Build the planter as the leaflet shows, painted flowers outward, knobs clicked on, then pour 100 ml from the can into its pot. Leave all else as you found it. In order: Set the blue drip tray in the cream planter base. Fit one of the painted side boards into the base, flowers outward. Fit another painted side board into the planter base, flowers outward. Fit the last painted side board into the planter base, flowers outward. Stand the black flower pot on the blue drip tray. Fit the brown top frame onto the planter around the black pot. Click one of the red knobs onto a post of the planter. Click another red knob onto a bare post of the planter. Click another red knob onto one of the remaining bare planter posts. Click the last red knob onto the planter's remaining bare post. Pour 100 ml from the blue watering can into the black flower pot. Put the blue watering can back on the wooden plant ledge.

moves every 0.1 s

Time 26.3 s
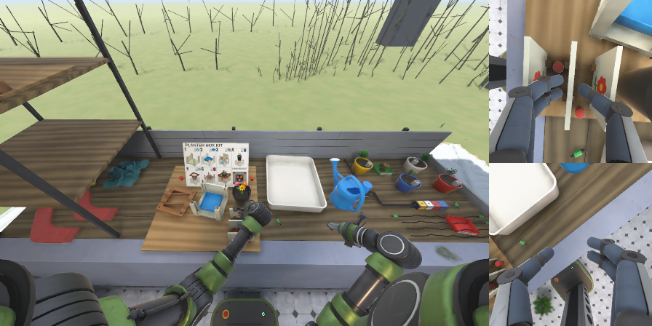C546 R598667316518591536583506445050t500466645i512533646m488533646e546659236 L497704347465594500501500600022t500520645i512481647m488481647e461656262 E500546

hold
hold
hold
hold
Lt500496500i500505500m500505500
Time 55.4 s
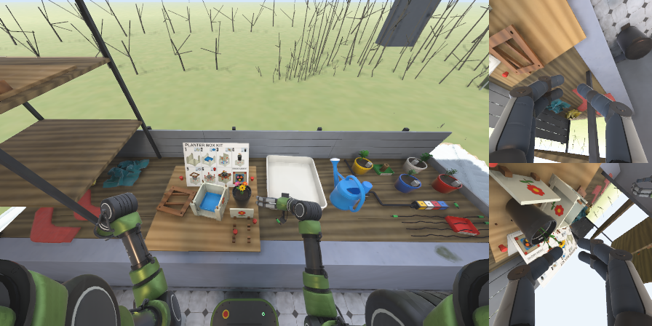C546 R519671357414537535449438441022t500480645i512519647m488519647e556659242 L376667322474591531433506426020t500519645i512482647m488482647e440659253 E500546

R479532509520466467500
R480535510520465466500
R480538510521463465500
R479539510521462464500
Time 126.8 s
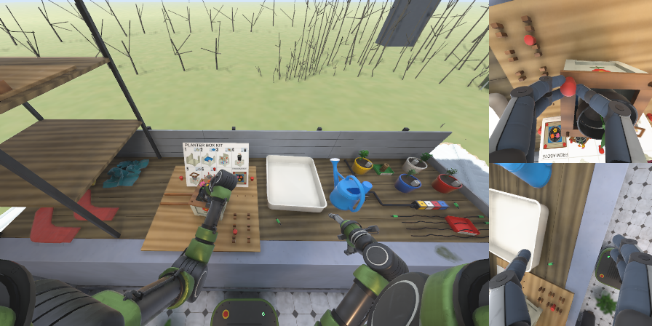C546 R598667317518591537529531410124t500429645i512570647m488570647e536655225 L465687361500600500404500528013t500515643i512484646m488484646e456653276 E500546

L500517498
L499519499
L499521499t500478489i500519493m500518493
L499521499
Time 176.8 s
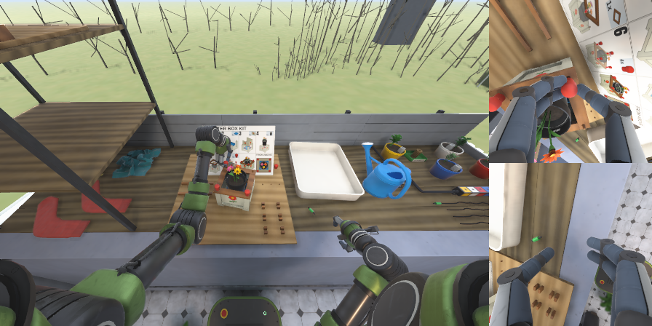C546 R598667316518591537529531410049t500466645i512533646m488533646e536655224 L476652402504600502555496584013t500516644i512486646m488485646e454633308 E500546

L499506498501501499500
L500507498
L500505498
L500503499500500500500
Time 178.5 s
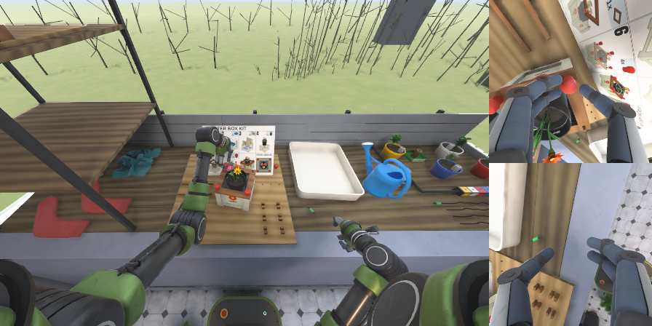C546 R598667316518591537529531410049t500466645i512533646m488533646e536655224 L476652402504600503555496583027t500523645i512478647m488478647e454633308 E500546

Lt500501501i500499500
hold
L501497499
hold
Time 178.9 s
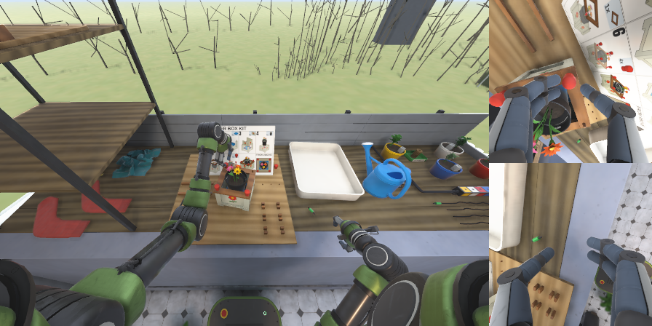C546 R598667316518591537529531410049t500466645i512533646m488533646e536655224 L476649402500600500555500583029t500524646i512477647m488477647e455631310 E500546

L500499499
hold
Lt500496500i500504500m500504500
Lt500495500i500505500m500505500
Lt500495500
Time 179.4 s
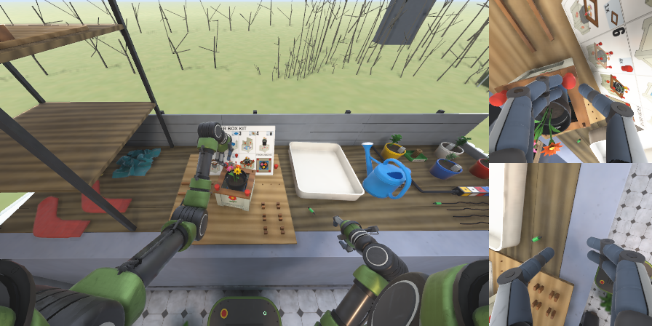C546 R598667316518591537529531410049t500466645i512533646m488533646e536655224 L476649403500600500555500583023t500520646i512480647m488481647e455631310 E500546

Lt500495500i500505500m500505500
Lt500495500i500505500m500505500
Lt500495500i500505500m500505500
Lt500495500i500505500m500505500
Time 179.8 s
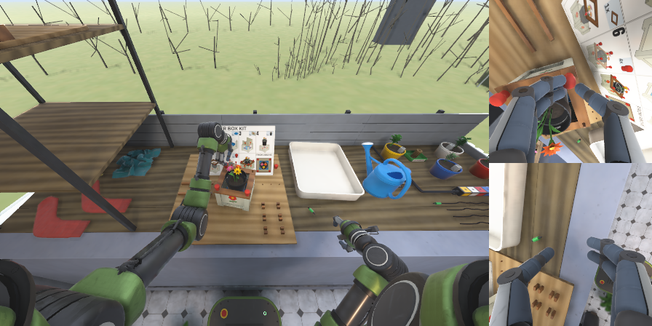C546 R598667316518591537529531410049t500466645i512533646m488533646e536655224 L476649403500600500555500583012t500515646i512486647m488486647e455631310 E500546

Lt500495500i500505500m500505500
Lt500495500i500505500m500505500
Lt500495500i500505500m500505500
Lt500495500i500505500m500505500
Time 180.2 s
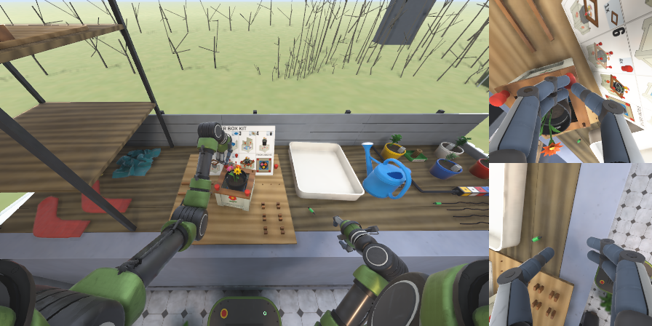C546 R598667316518591537529531410049t500466645i512533646m488533646e536655224 L476649402500600500555500583001t500509646i512491647m488491647e455631310 E500546

Lt500495500i500505500m500505500
Lt500497499i500503499m500503499
Lt500489494i500509496m500509496
Lt500481489i500515493m500515493
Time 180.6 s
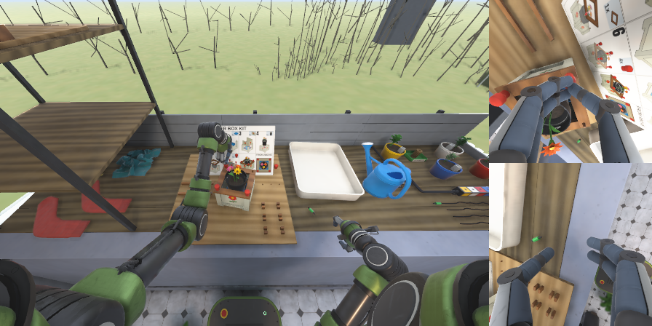C546 R598667316518591537529531410049t500466645i512533646m488533646e536655224 L476649402500600500555500583000t500504644i512496646m488496646e455631310 E500546

Lt500479488i500516492m500516492
Lt500487493i500510495m500510495
Lt500495498i500505498m500505498
Lt500502501i500499501m500499501
L500501499
L500503499i500499500
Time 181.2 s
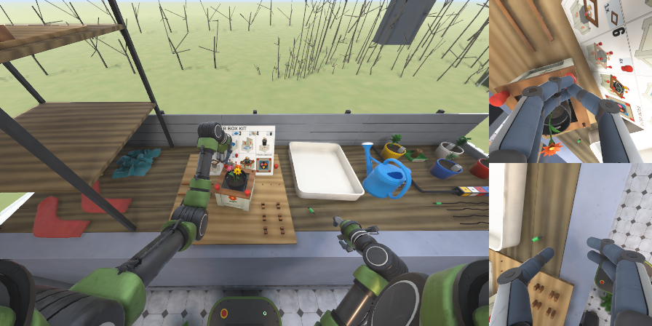C546 R598667316518591537529531410049t500466645i512533646m488533646e536655224 L476649403500600500555500583000t500504644i512496646m488496646e455631310 E500546

L499505499
L499506499
L499508499
L499510499
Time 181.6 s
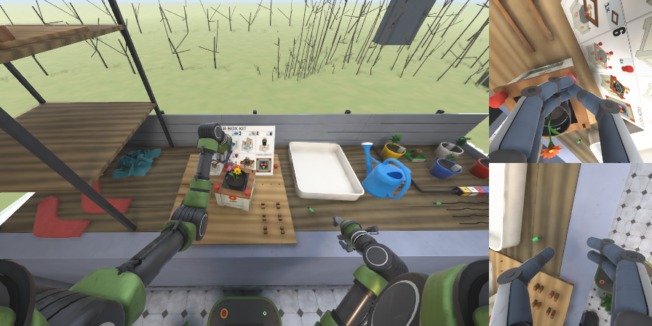C546 R598667317518591537529531410049t500466645i512533646m488533646e536655225 L476650403500600501555499583000t500504644i512496645m488496646e455631311 E500546

L499513499t500497498i500502499m500502499
L499514499
L499514499t500497499i500502500
R499500501 Lt500496499i500503500
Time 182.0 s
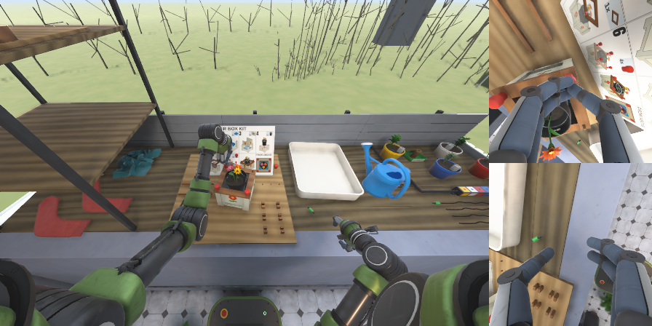C546 R598667317518591537529531410049t500466645i512533646m488533646e536655226 L476651404500600501555499583000t500504644i512496645m488496645e455631311 E500546

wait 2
L499508499t500498500i500501500m500501500
L499502499t500507501i500493501m500493501
L499498499t500517502i500484502m500484502
L499496499t500518501i500483501m500484501
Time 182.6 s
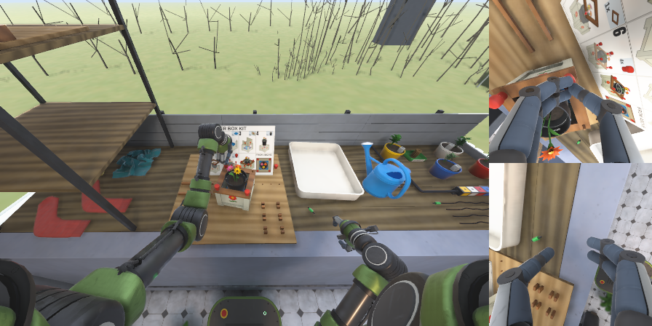C546 R597667317518591537529531410049t500466645i512533646m488533646e536655225 L476651403500600501555499583000t500509645i512493644m488494645e455631311 E500546

L499495498t500515501i500481502m500480502
Lm500485501
L499497497i500496500m500494500
L500501498m500499500
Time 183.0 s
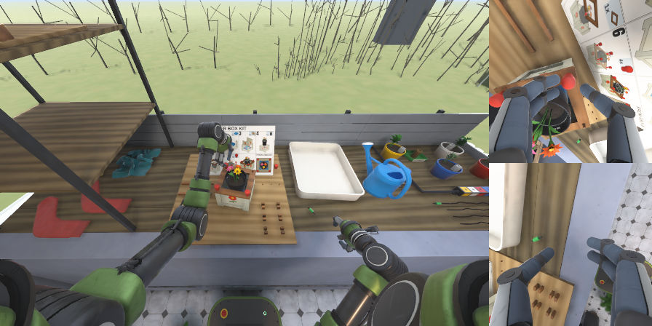C546 R598667316518591537529531410049t500466645i512533646m488533646e536655224 L476649403500600500555500583031t500523646i512476646m488475647e455631310 E500546

L500506499i500501500m500502500
L500511499
L500513499
L500512499
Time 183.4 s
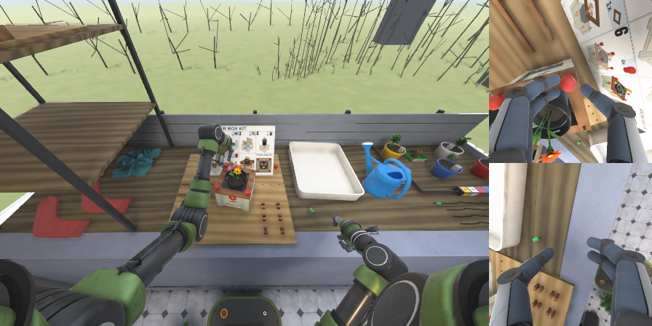C546 R598667316518591537529531409049t500466645i512533646m488533646e536655224 L476652403500600500555500583030t500524646i512476646m488477646e455631309 E500546

L500509498
L500506499
hold
hold
